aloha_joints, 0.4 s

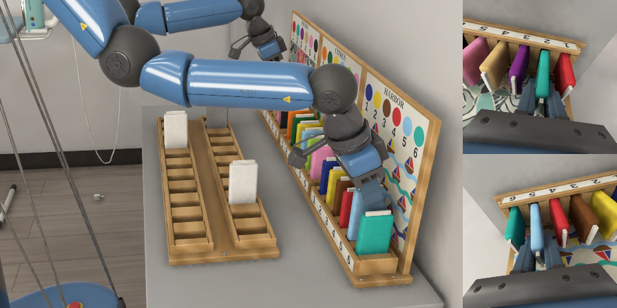R joints 24 35 59 10 -71 -25, 683 -442 949, 42 0 -91, 1 100 0, 20. L joints -2 26 73 -1 -74 2, 685 195 948, 42 0 -91, 1 100 0, 20. Torso joints 782. Base. Camera 311 -1162 1412, 16 88 -44, 99 -16 3
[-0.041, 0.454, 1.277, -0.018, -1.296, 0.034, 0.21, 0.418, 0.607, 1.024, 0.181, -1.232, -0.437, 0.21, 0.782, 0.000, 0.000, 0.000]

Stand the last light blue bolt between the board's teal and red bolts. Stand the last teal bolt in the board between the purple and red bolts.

[-0.041, 0.453, 1.201, -0.018, -1.220, 0.037, 0.37, 0.420, 0.613, 0.936, 0.187, -1.152, -0.455, 0.37, 0.782, 0.000, 0.000, 0.000]
